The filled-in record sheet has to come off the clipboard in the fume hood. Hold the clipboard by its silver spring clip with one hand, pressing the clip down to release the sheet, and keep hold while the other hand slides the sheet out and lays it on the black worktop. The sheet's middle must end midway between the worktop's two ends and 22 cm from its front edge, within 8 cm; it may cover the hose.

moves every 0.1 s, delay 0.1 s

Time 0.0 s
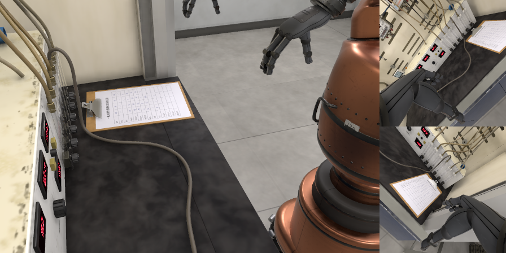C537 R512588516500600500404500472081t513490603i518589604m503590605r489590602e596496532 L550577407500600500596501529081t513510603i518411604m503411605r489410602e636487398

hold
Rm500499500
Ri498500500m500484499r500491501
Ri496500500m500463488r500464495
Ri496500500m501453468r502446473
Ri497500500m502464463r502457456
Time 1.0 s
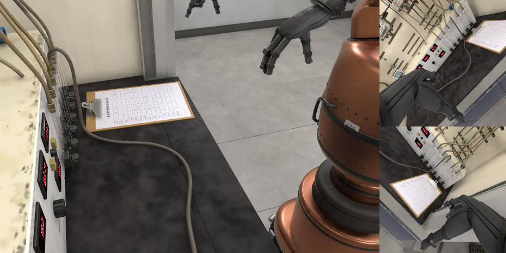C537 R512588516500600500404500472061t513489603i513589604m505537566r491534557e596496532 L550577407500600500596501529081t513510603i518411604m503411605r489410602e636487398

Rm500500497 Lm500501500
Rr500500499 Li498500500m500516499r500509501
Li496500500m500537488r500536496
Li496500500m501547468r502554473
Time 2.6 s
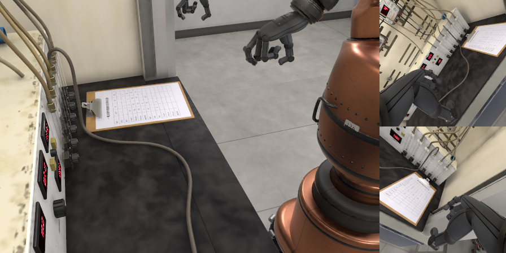C537 R504593511495600491400495498031t513510595i513570596m505537562r491534555e589497524 L540581412495600494599506515029t513489592i513433592m505463563r491466555e627489401

R481509489495518503500t500505498i501493496m500500499r500500499 L469513517495513504500t500498499
R481509488494518503500t501513496i502488493m500500497r500500498 L469513517495513504500i500501500
R482510489494518503500t500497498i500504499m500500501r500500501 L469514518495513504500
R482510489494517503500i499508500m500500502 L470514518495513505500
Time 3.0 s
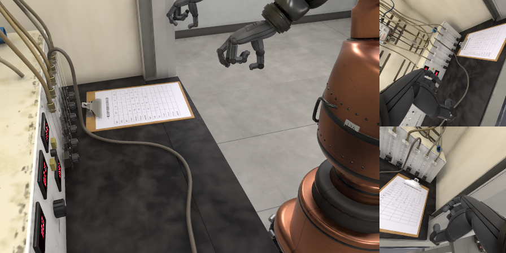C537 R495597506488598485403492525015t513520592i514558590m505537560r491534554e581500511 L526587419488599488599511495026t513487590i513434591m505463563r491466555e615495405

R482510489495517503500 L470513517495512505500
R482511489495518503500 L469513517495512504500
R482510489494518503500 L469513517495513504500
R483510491494518503500 L469513517495514504500
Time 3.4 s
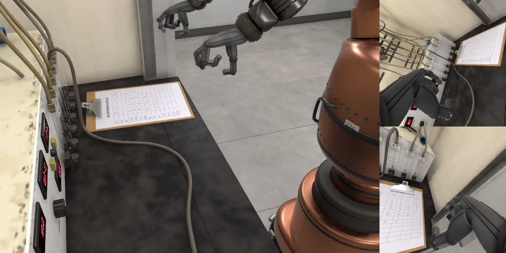C537 R487601502479596481414491550030t513510591i513569591m505537562r491534556e575506495 L513593427480597483596516475026t513487590i513434591m505463563r491466555e604503407

R484509492495518503500 L470513517495513504500
R485508492495517502500 L470513517495513505500
R486508493494517502500 L471513517495513505500
R486508495494518503500 L472512516495513504500
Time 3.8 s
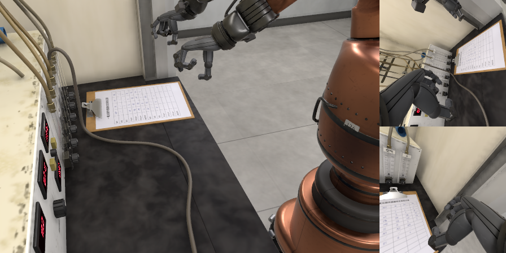C537 R480605498471593479430494571030t513510591i513569591m505537563r491534556e572517476 L499599434471594481588518456025t513487590i513434591m505463563r491466555e594514410

R485508496494518503500 L474511517495513504500
R483507498495518503500 L476510517495512504500
R481508499495518503500 L478510516495512504500
R482508502494517503500 L480509517495512504500
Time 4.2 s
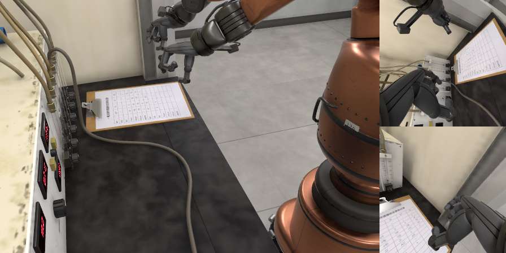C537 R471609496460590480454499589030t513510591i513569591m505537563r491534556e570542458 L487604442461590480575518437025t513487590i513434591m505463563r491466555e586527417

R484507507494518503500 L481509518496512504500
R486505510494518503500 L483508519496512504500
R487504510494518503500 L486507518495512504500
R488503510495516503500 L488505516495511504500
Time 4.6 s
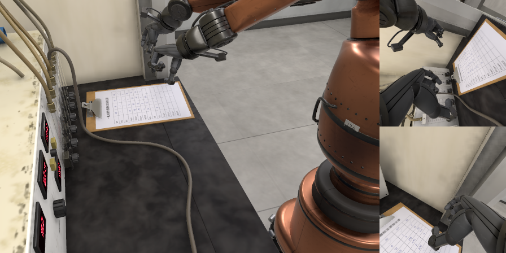C537 R464611500452586484478506597030t513510591i513569591m505537563r491534556e566555461 L479608449453586481562517423025t513487590i513434591m505463563r491466555e582538422

R489503509495514503500 L490504515496510503500
R493502506497510502500 L494503511498507502500
L498501505499503501500
R500499500
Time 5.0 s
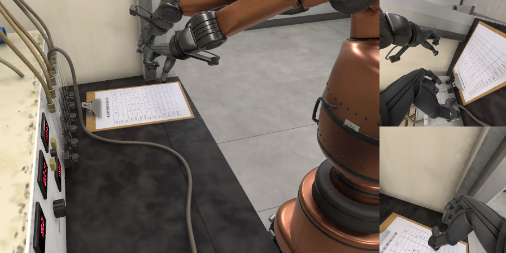C537 R461612502448585487492510599030t513510591i513569591m505537563r491534556e563560466 L476609454448584483553516417025t513487590i513434591m505463563r491466555e580543426

hold
hold
R500502500 L500502500
R500508500e500509500 L500508500e500509496
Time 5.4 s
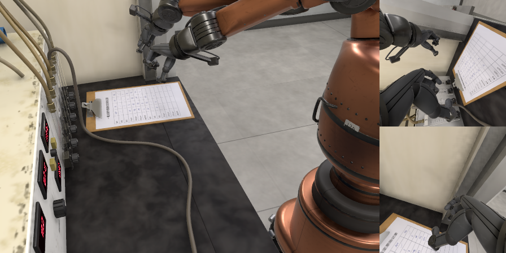C537 R461612502448584487492510599030t513510591i513569591m505537563r491534556e563560466 L476609454448584483553516417025t513487590i513434591m505463563r491466555e580544426

R501516500e500517500 L501516500e500517496
R501523500e500523500 L501523499e500523498
R500526500e500525500 L500526500e500525499
R500525500e500525501 L500525500e499525499
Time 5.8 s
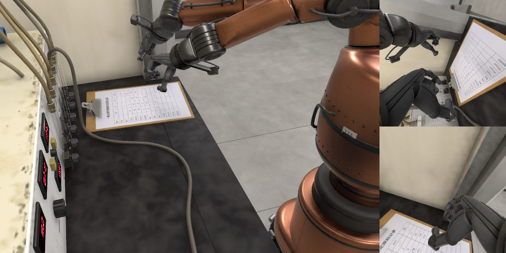C537 R461620502448584487492510599030t513510591i513569591m505537563r491534556e563566466 L476617454448584483553515417025t513487590i513434591m505463563r491466555e580550425

R500521500e500522500 L500521500e500522500
R500521500e500522500 L500521500e500522500
R501520500e500520500 L501520500e500520500
R501520500e500520500 L501519500e500520500
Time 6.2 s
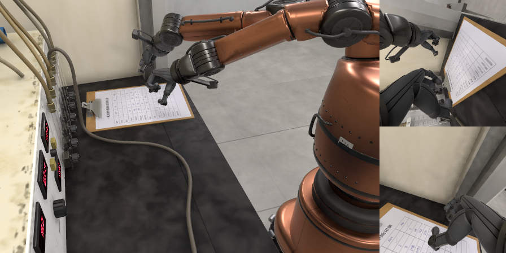C537 R461630502448584487492510599030t513510591i513569591m505537563r491534556e563577466 L476627454448584483553515417025t513487590i513434591m505463563r491466555e580560424

R500519500e500521500 L500519500e500520500
R500517500e500519500 L500517501e500518500
R500510500e500513500 L500510500e501513501
Re501506499
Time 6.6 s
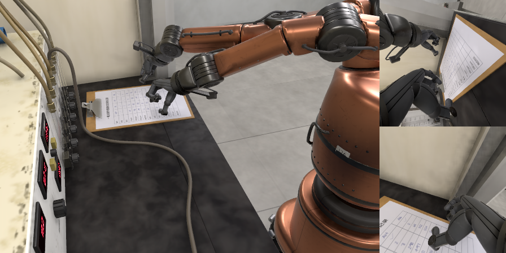C537 R461638502448584487492510599030t513510591i513569591m505537563r491534556e563586466 L476635454448584483553515417025t513487590i513434591m505463563r491466555e580570425

L501500500
hold
R501501501
hold
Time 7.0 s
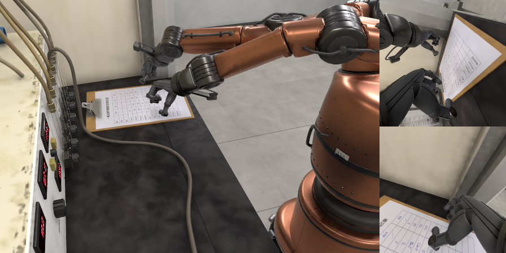C537 R461638502448584487492510599030t513510591i513569591m505537563r491534556e563586466 L476635454448584483553516417025t513487590i513434591m505463563r491466555e580570425

R500503501499500500500 L500504500
R500510503 L500511500
R500514504 L500516500
R500515503 L499517500500501500500
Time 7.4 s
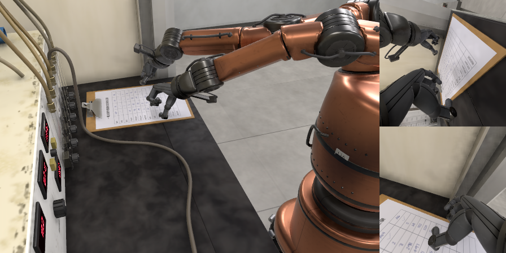C537 R461641503448584487492511599030t513510591i513569591m505537563r491534556e562587467 L476638454448584483553515417025t513487590i513434591m505463563r491466555e580572425

R500512502 L500516500
R500510501 L500512500
R500508500 L500509501
R500508500 L500508500
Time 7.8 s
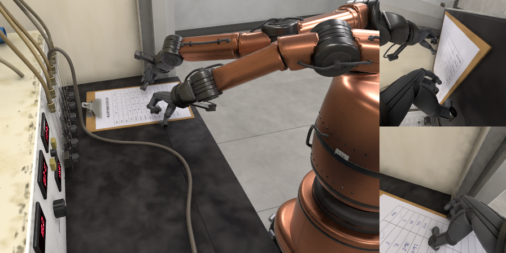C537 R461646504448584487492511599030t513510591i513569591m505537563r491534556e562590468 L476644454448584483552515416025t513487590i513434591m505463563r491466555e579577424

R500507500 L501507500
hold
L500501500t501500500
R501503500499501500500i500501501
hold
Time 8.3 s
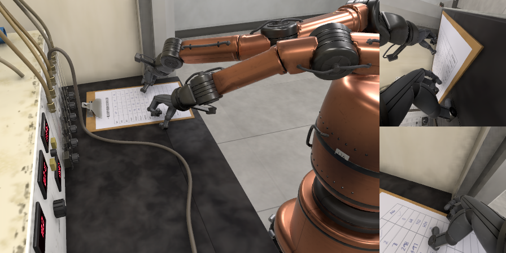C537 R461648504448584487492510599030t513510591i513568591m505537563r491534556e562592468 L476647454448584483552515416025t513487590i513434591m505463563r491466555e579579424

hold
Ri499501501r501500500 L500503500
Ri499502501 L500505500t501501501
R500503500
L499505500
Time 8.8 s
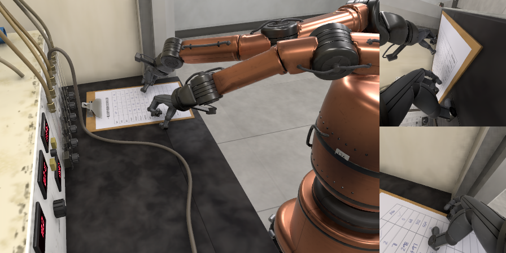C537 R461648504448584487493511599030t513510591i513568591m505537563r492534556e562592468 L476647454448584483552515416025t512486590i513434591m505463563r491466555e579579424

Ri499502500 L499505500
Lt502501501
R500503499
R501504497 L498504504t503502501
R501504494 L497503509
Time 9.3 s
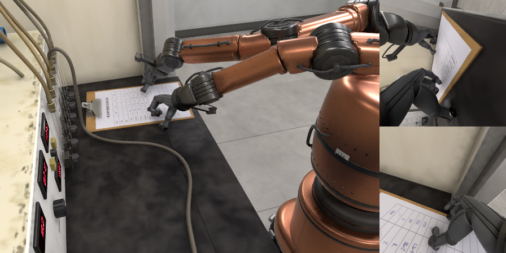C537 R461648504448584487493511599030t513510591i513569591m505537563r492534556e562592468 L476647454448584483553515416025t512486590i513434591m505463563r491466555e579579424

R501504492i499501501 L497504512
R501504492r500499500 L498504513t504500501
R501504493 L498504510
R502504494i499499501 L499504508
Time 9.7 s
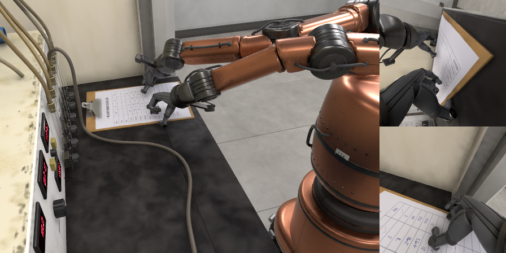C537 R461647502448584487493510599031t513510591i513571591m505537563r492534556e563592467 L475647458448584483553515416027t512488591i513434591m505463563r491466555e579582429

R504504496i499498501r499500500 L503504506t504499500
R508505497 L508505505
R514505498i498496500 L514505505t506498500
R520505498i498495500r500501500 L519503505
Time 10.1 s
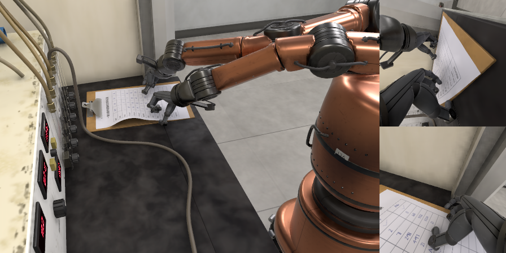C537 R463647501447584487492510599032t513510591i514573592m505537563r491533556e564591464 L476647458448584482553515416027t510488591i513434591m505463563r491466555e579580428

R522505499i498494500 L521503506t508498500
R522505500i498493500e512493481 L521503507
R522505501i498492500 L522503508
R523505501i498492499 L523503509t508497499
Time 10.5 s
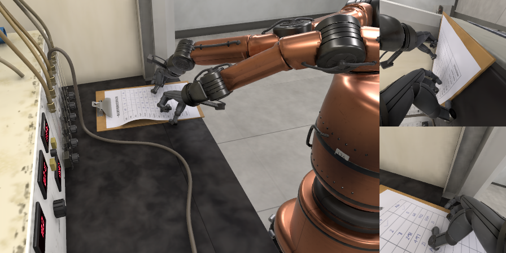C537 R471647502447584487492510599032t513510591i513573592m505537563r491534556e568587457 L483647459448584482553515416027t511488591i513434591m505463563r491466555e580573419

R523505501i498492499 L523503510
R523505501499500499500i498491499r501500500 L523503511t509497499e502498483
R524505501 L523503511e502498486
R524505501i499490499 L523502512e502500486
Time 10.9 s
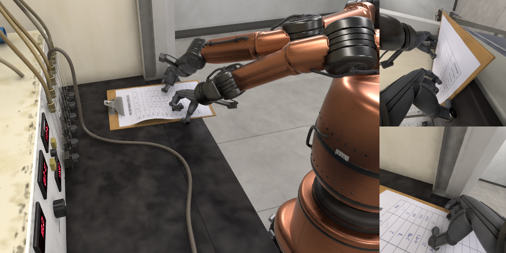C537 R479647504447584488492510599032t513510591i513572592m505537563r491534556e572582452 L492647461448584482553515416026t512488590i513434591m505463563r491466555e581570410

R523505501r500499500 L523503511t507497499e502501488
R522505501i499489499 L522503511e502500490
R519505500 L519502511e501501493
R515505499i499489498 L514502509t506497499e501502494
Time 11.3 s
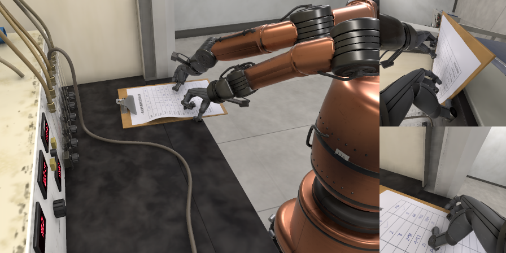C537 R489647506447584488492509599032t513510591i512571592m505537563r492533556e576573450 L502647463448584482553515416026t513488591i513434591m505463563r491466555e582568404

R509504499i500489498 L509502505e501502495
R504504499i500489498r500501500 L506502501t506496499e501502495
R502502501i500489498 L504501498
R501500502 L503499495t505497499
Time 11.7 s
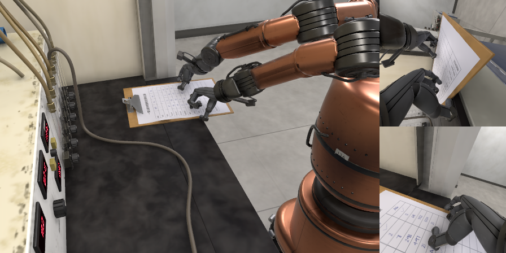C537 R491648507447584488492510599030t513510591i513569591m505537563r492533555e576572450 L505647463448584482552515416025t514486590i513434591m505463563r491466555e583568402

R500495502 L502494494t504498500e503500489
R500489501i499495498 L501487495t502500500
R500481501i498499499 L501481498t500501500
R500477501i498506501 L501477500500500501500t496502501
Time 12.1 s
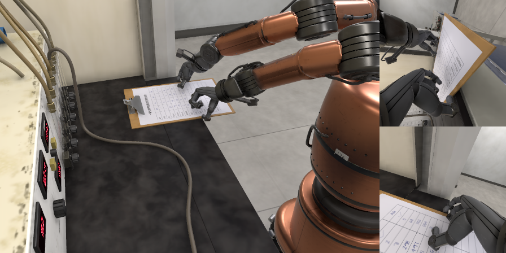C537 R491646508448584487492511599026t513510591i514561590m505537563r492534556e576570451 L506645461449584483553515416023t518484590i513434591m505463563r491466555e584567399

R500478501i499508501 L500478500t495502501
R501483500i499507501 L500483500
R500490500 L500491500t498501500
Lt499501500
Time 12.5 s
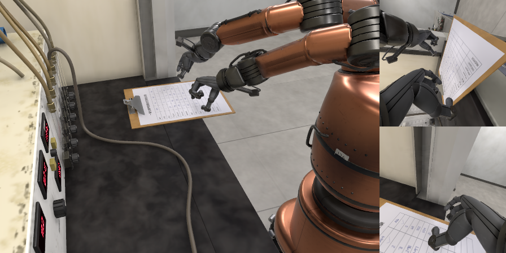C537 R492636508448584487492511599030t513510591i513568591m505537563r492534556e578565451 L506635461448584483552516416025t514486591i513434591m505463563r491466555e586559399

hold
hold
hold
R501500500t500498503i499502504
Rt502493509i499509511
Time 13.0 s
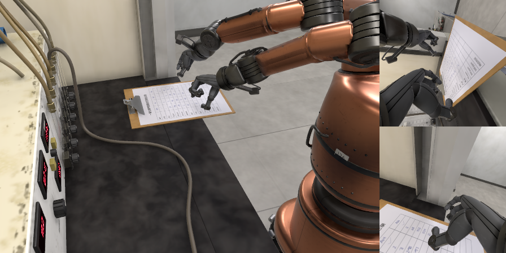C537 R491636509448584487492511599031t513510591i513569591m505537563r492534556e578565451 L506635461448584483552516416025t513487591i513434591m505463563r491466555e586559399

Rt500487512i500515512
Rt498483509i501513508
Rt499487504i501510502
hold
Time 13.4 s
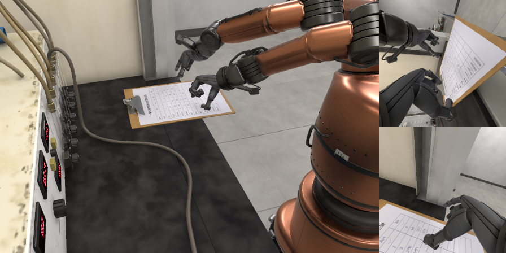C537 R491636509448584487492511599057t513492604i512587604m505537563r492534556e578565451 L506635461448584483552516416025t513487591i513434591m505463563r491466555e586559399

Rt500497500
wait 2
Lt500501503i499497505
Lt501507510i499490511
Lt501516513i499482512
